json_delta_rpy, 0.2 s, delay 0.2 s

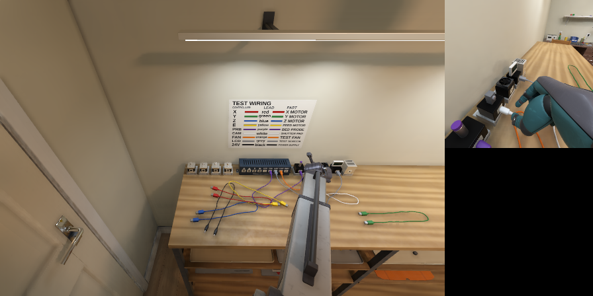R 586 -561 915, 54 -14 -83, -26 -97 -1, 0, tips 13 36 121, 16 65 123, 7 33 70, -7 29 65, -17 31 56. Base. Camera 35 144 1704, 74 -23 -64, -30 -95 0

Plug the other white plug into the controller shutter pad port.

{"arm": {"position": {"x": 1.0, "y": -0.4, "z": 1.1}, "grip": 0.05, "index": {"index_x": 0.1, "index_y": -0.9, "index_z": -0.7}, "middle": {"middle_x": 0.0, "middle_y": 1.1, "middle_z": 5.8}, "ring": {"ring_x": -0.1, "ring_y": 0.8, "ring_z": 7.6}, "little": {"little_x": -0.1, "little_y": -0.7, "little_z": 5.3}}}
